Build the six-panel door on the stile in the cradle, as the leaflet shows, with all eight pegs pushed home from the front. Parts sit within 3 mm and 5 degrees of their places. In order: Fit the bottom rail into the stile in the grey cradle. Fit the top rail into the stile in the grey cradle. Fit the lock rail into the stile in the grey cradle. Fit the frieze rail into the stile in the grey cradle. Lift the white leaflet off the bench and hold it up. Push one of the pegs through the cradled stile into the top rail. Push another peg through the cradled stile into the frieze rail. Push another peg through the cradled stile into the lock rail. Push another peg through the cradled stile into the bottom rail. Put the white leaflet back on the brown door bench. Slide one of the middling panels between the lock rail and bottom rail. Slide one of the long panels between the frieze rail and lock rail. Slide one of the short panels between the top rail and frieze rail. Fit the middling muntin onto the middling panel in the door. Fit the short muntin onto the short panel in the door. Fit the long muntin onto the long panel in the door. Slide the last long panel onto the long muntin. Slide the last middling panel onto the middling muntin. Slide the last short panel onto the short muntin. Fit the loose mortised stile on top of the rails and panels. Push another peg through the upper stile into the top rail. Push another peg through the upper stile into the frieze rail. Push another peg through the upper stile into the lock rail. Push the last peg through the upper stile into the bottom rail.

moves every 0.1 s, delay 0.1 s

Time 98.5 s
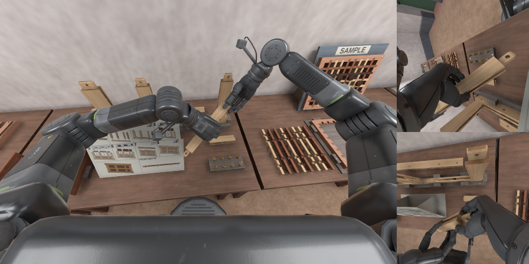C555 R525590343438554444511577562026t515525625i521565626m504566625r488563621l472565609e606564298 L507605326518574564425468558026t515474624i522433625m504433625r487430621l473435609e408578301 E500555

Rt503529489i500485495m500491497
Rt502527490i499484495m501490497r500499500
Ri499483495
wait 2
Lt501487497i499508498m500505499r500502500
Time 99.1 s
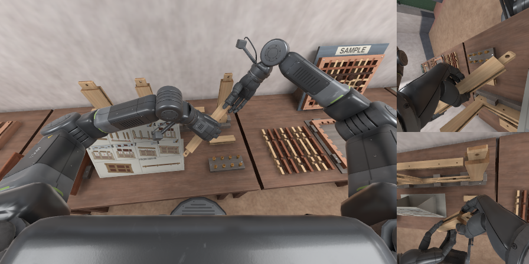C555 R525590343438554444512577562023t515529624i521566626m504567626r488560621l472562609e606564298 L507605326518575564425468558026t515474624i522433625m504433625r487430621l473436609e408578301 E500555

Lt500501500i500501500m500501500r500501500
Li500499500m500499500r500499500l500499500
Lt500501500i500498500m500498500r500498500l500498500
Lt500501500i500498500m500497500r500497500l500496500
Lt500502500i500498500m500497500r500497500l500496500
Lt500508500i500491500m500492500r500492500l500488500
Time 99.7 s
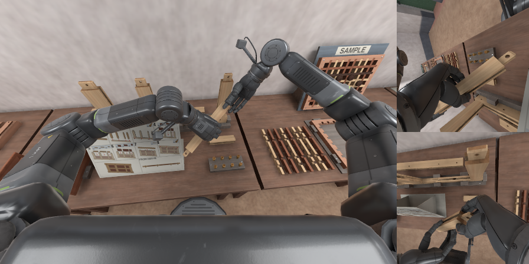C555 R525590343438555444512577562023t515529624i521566626m504567626r488560621l472562609e606564298 L507605326518574564425468558032t515477624i521430625m504430626r487428621l473434609e408578301 E500555

Lt500507500i500492500r500494500
Lt500504500i500495500r500497500l500492500
Lt500501500l500496500
Li500501500
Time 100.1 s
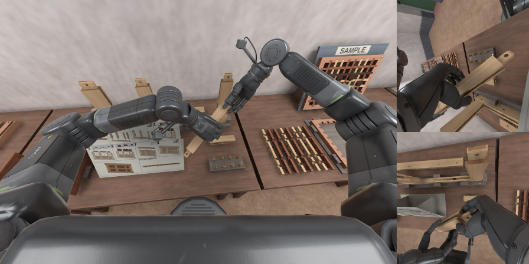C555 R525590343438555444512577562023t515529624i521566626m504567626r488560621l472562609e606564298 L507605326518574564425468558046t515483624i521422625m504423626r487422621l472423609e408578301 E500555

hold
hold
hold
hold
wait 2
